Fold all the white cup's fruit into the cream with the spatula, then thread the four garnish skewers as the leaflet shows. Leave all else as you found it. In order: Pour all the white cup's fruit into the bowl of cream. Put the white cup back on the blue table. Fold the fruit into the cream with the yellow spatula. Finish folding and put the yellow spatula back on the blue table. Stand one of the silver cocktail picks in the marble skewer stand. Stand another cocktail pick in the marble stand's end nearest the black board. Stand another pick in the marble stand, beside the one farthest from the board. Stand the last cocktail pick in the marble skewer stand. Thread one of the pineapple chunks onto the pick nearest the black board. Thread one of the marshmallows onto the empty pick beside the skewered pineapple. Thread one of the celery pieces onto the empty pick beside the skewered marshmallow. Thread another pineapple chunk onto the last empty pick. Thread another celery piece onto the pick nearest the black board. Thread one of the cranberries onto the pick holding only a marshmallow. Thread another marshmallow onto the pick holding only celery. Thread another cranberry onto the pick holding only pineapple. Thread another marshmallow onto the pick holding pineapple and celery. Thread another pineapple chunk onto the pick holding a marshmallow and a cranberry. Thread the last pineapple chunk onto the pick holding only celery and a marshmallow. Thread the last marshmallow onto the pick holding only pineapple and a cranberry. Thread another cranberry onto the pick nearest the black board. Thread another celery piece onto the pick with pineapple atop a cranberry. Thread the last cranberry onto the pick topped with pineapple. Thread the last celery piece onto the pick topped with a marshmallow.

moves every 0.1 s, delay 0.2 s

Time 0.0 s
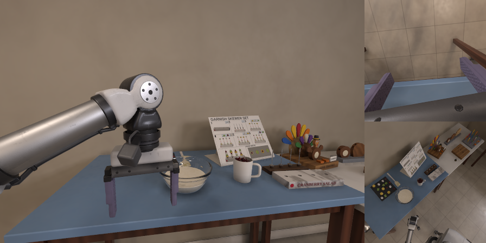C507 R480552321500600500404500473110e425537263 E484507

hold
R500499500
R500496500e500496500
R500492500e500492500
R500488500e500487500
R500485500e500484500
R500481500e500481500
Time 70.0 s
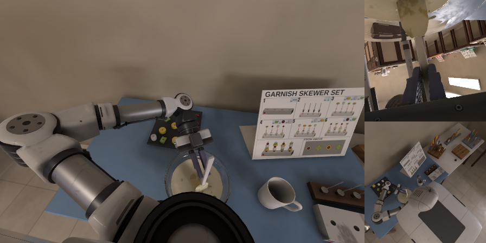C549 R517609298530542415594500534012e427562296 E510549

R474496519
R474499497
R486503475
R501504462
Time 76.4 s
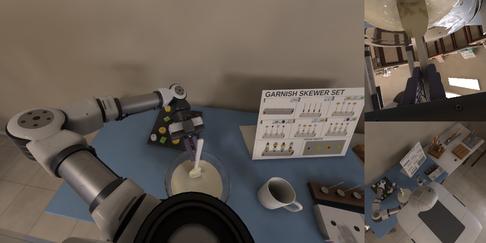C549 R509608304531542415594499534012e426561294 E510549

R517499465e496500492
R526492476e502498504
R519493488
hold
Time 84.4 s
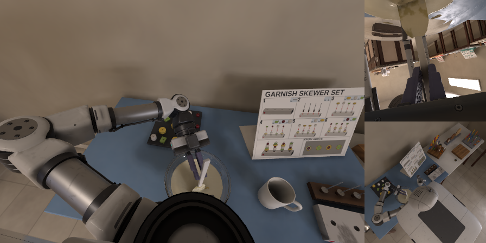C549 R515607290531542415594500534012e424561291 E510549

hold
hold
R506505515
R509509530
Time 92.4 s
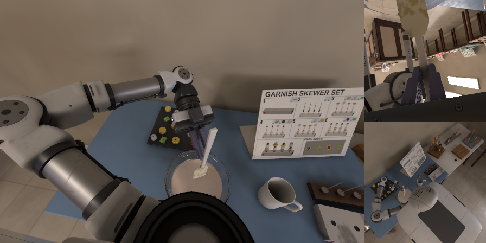C549 R517589298528542414594506533012e429550295 E510549

R531514498497499510500
R529514498497499509500
R526513500498500508500
R520511505499500505500
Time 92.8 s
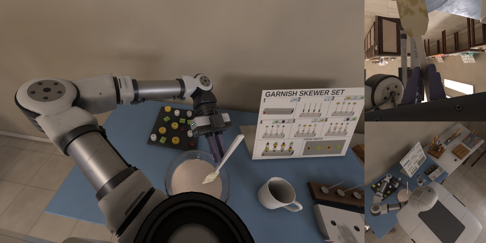C549 R530595297523541412592521533012e439549308 E510549

R513508510
R508505513
R504503513
R502501513
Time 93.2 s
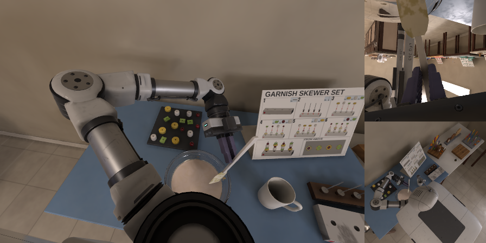C549 R537599301521541411591525533012e445551314 E510549

R501500513
R499500513
R497500513
R496500512
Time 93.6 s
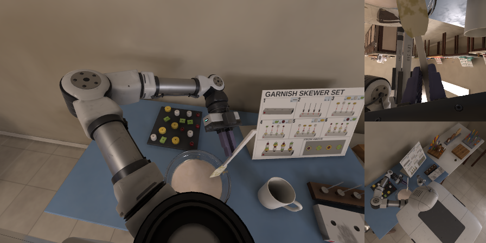C549 R537599306521541411591525533012e447552316 E510549

R494500511
R491499511
R489498509
R485493503500500498500
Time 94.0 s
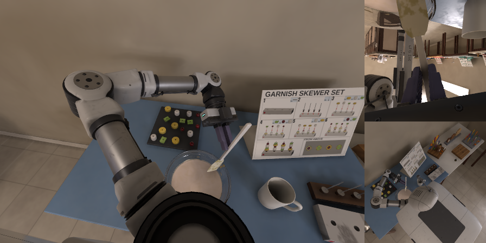C549 R534599312521541411591525533012e447552317 E510549

R481488496501500496500
R479484491502500495500
R480483490502500494500
R484486492502500494500
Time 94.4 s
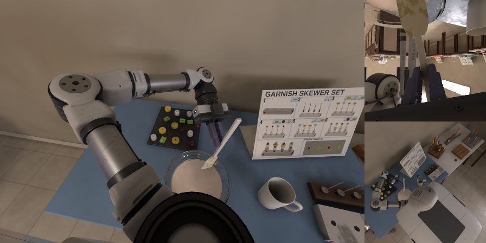C549 R527595310523542412592520534012e441551310 E510549

R488490494501501496500
R494494496
R498498498
R500500500
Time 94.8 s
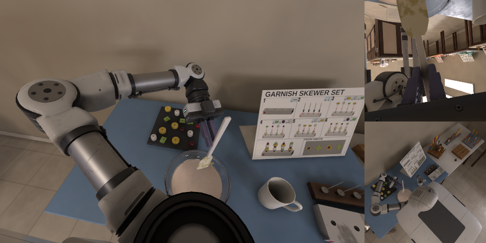C549 R521590307525542413593514533012e436549304 E510549

hold
R501501501
R505504502499499501500
R510508504499499503500
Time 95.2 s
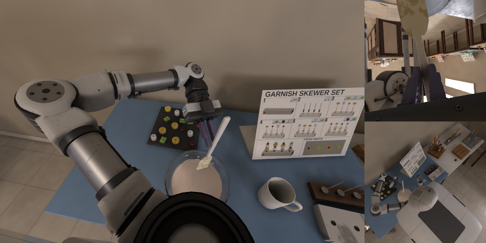C549 R522591308525542413593514533012e436549304 E510549

R516514507498500505500
R521518509498500506500
R521517509498500506500
R517514507499500505500
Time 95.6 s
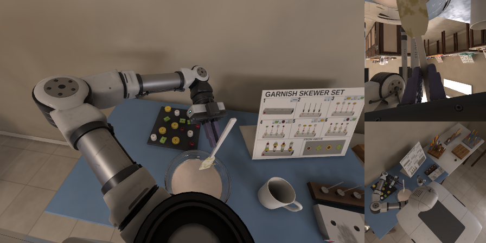C549 R528596310523541412592521533012e442551312 E510549

R509508503499499503500
R503503501
hold
hold
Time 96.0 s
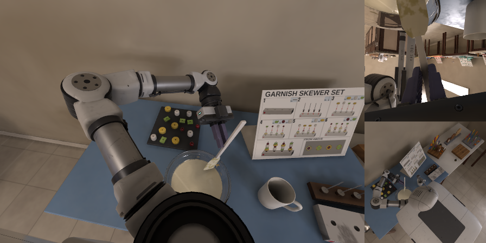C549 R532600312521541411591526533012e446553316 E510549

hold
R502500499500501500500
R503499498
R504499498
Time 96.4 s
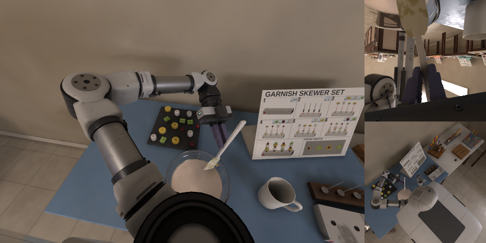C549 R533600312521541411591526533012e447553316 E510549

R505500498
R505500498
R505500498
R504500498
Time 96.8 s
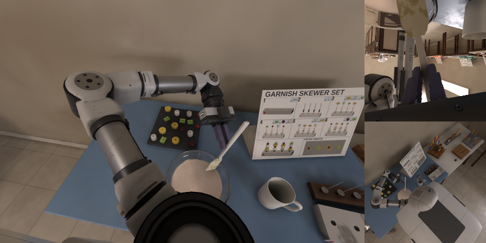C549 R535600311521541411591526533012e448553317 E510549

R504500498
R505500498
R505500497
R505500497
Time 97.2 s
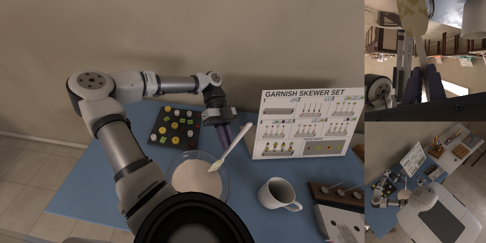C549 R537600310521541411591526533012e449553318 E510549

R504500497
R505500497
R500500500500500500500
hold
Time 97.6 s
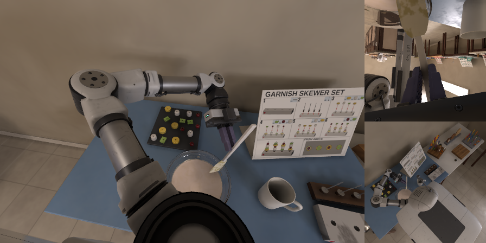C549 R538600309520541411591527532012e450553319 E510549

R499500501500500499500
hold
hold
hold
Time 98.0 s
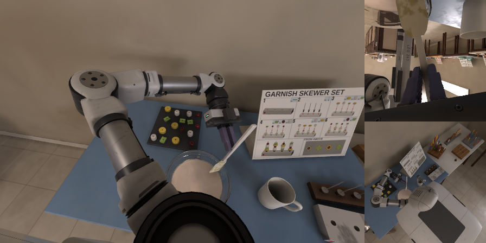C549 R538600309520541411591526532012e450553319 E510549

R500499500
R498498496500500499500
R495496491501500498500
R488492488501499496500
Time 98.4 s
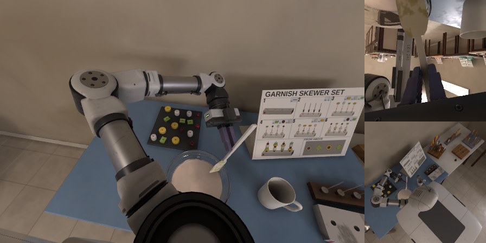C549 R537599308520541411591525532012e449553318 E510549

R481487487502499494500
R475484489503500492500
R472482491503500490500
R471481492503500489500
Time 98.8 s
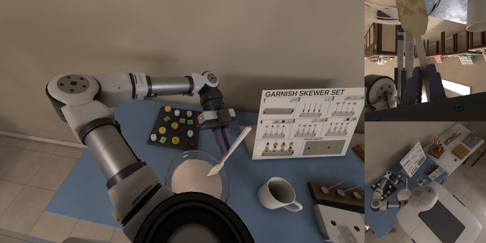C549 R530595304524542413593517534012e440551309 E510549

R472482492503501490500
R477486494503501492500
R485491496502500494500
R492495498
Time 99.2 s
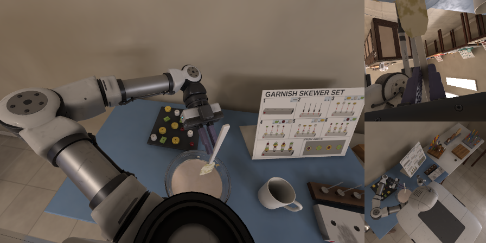C549 R518587300531543415594501534012e429551296 E510549

hold
hold
hold
R501501502501503500500
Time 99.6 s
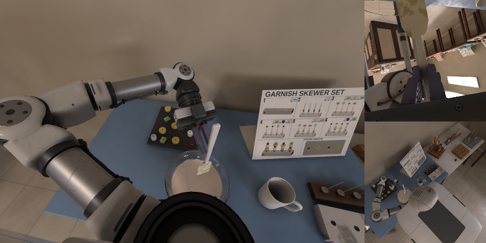C549 R517586300531543415594499534012e428552294 E510549

R503501504503507500500
R505502506506513500500
R507504509508519500500
R508506512510525499500
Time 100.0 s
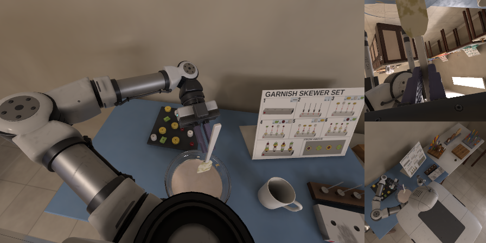C549 R518587302520548414598497521012e431551299 E510549

R510507516512529498500
R510508518513531496500
R509509519513531495500e537492528
R508510521512531494500e535486521
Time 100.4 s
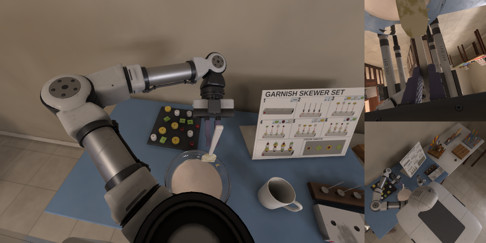C549 R522590309487562423597493478012e445552315 E510549

R507511523511531493500e532484516
R507513524510531491500e526486511
R506514524509530490500e520485506
R506516525508530488500e513492504
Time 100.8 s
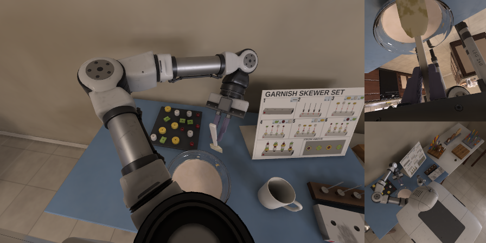C549 R525595317466574442580490440012e459546323 E510549

R505517526507531487500e508494502
R505518527506531486500e502502502
R505518527505530486500e496509502
R505519527504530485500e493505498
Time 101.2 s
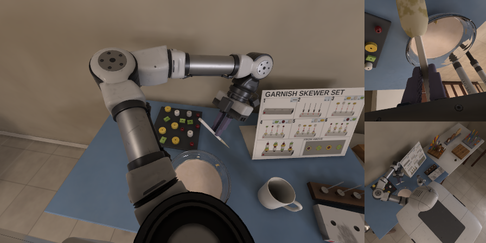C549 R528603330461587471538486408012e463544324 E510549

R504519527503530485500e490505496
R505518526503530485500
R506518525502530485500
R506519525500531486500
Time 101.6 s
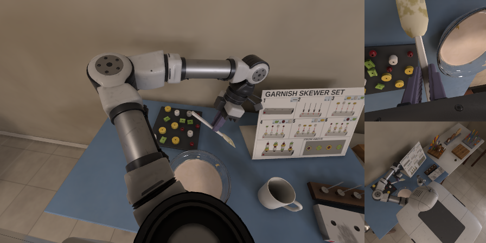C549 R529610340471595488498487401012e459548324 E510549

R506520525498531487500
R506520524496531487500
R506520523494531488500
R505520523493531489500
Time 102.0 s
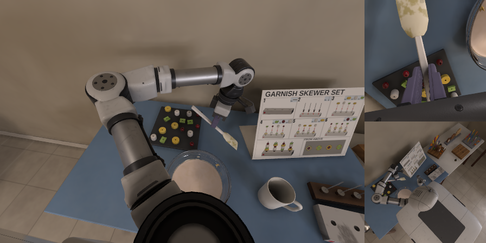C549 R532618350487599495452490413012e454560324 E510549

R505519522491531490500
R504519521490530491500
R504519520488530492500
R504519520488531493500
